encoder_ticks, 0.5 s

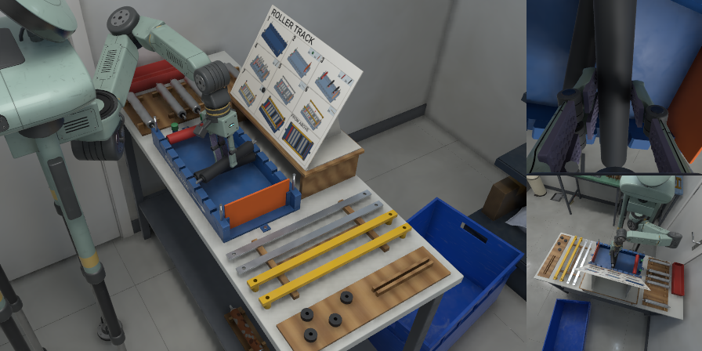R joints -59 109 70 137 65 79 81, 527 -120 111, 5 -16 -99, 30 -94 17, 31. Torso joints 619. Base. Camera 37 -1104 1076, 38 62 -68, 86 -52 1
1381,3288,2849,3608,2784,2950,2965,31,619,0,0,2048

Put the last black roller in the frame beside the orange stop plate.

1596,3282,2925,3518,2827,2910,3046,20,619,0,0,2048
